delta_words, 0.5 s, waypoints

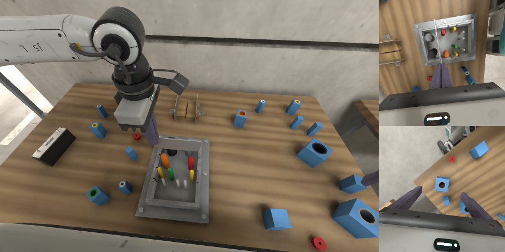R 431 330 61, 0 100 0, -63 0 77, 128. L -98 351 235, 0 100 0, -9 0 -100, 2. Base. Head 5 52. Camera 486, 0 78 62, 100 0 0

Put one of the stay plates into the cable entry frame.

R right 0 L down 37 near 1 tipleft 1 close 2 B500500500
